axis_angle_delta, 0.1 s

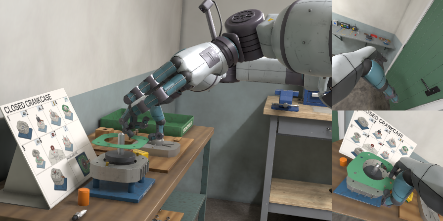R 685 16 1010, 5 2 -100, 100 -8 5, 28, tips 24 25 135, 24 92 139, 9 54 87. L 533 590 1234, 79 4 -61, 8 -100 4, 119, tips 21 14 152, 30 -130 154, 6 -130 154. Base. Camera 272 1553 1380, 21 -96 -17, -97 -23 7

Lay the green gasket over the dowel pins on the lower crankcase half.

right position: 0.0 0.0 -1.5; rotation: 0.25 -0.95 -0.18 0.1; gripper: 2.6; thumb: 0.1 0.1 0.0; index: 0.0 -0.1 0.0; middle: 0.0 0.0 0.1
left position: 0.0 0.0 0.1; rotation: 0.36 -0.92 0.15 0.1; thumb: 0.0 0.0 0.0; index: 0.0 0.0 0.0; middle: 0.0 0.0 0.0
base: 0.0 0.0 0.0
